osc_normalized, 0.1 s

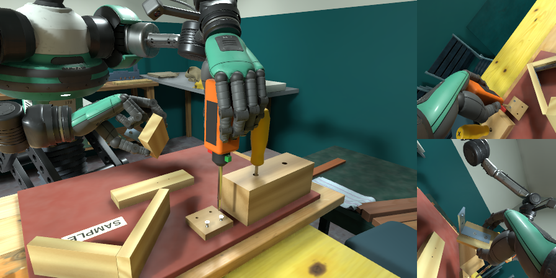R 490 -60 145, 59 56 -59, 6 69 72, 43, tips 14 18 124, 24 76 125, 6 77 125, -10 43 56, -22 42 51. L 645 -60 193, -1 2 -100, -76 64 2, 32, tips 29 -26 123, 19 -77 125, 3 -71 125, -13 -67 122, -28 -71 109. Base. Camera 862 -392 312, -55 76 -33, 81 59 0

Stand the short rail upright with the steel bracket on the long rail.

[0.007, 0.032, 0.021, -0.007, -0.096, 0.065, 0.41, 0.000, 0.000, 0.000, 0.000, 0.000, 0.000, 0.000, 0.000, 0.000, 0.000, 0.000, 0.000, 0.000, 0.000, 0.000, 0.000, 0.000, 0.000, 0.000, 0.000, 0.000, 0.64, 0.000, 0.000, 0.000, 0.000, 0.000, 0.000, 0.000, 0.000, 0.000, 0.000, 0.000, 0.000, 0.000, 0.000, 0.000, 0.000, 0.000, 0.000]
